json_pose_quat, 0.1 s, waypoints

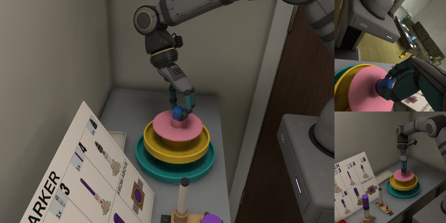R 439 -40 147, 0 0 -100, -68 74 0, 23, tips 13 20 104, 18 55 105, 3 56 104. Base. Camera 442 597 593, 3 -81 -58, -100 -8 5
{"arm": {"position": [0.439, -0.040, 0.147], "rotation": [0.000, 0.363, -0.932, 0.002], "gripper": 0.023, "thumb": [0.013, 0.020, 0.104], "index": [0.018, 0.055, 0.105], "middle": [0.003, 0.056, 0.104]}, "base": [0.000, 0.000, 0.000]}

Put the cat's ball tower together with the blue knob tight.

{"arm": {"position": [0.439, -0.039, 0.144], "rotation": [0.000, -0.005, -1.000, 0.001], "gripper": 0.007, "thumb": [0.015, 0.043, 0.097], "index": [0.017, 0.041, 0.100], "middle": [0.004, 0.051, 0.103]}, "base": [0.001, 0.000, 0.000]}
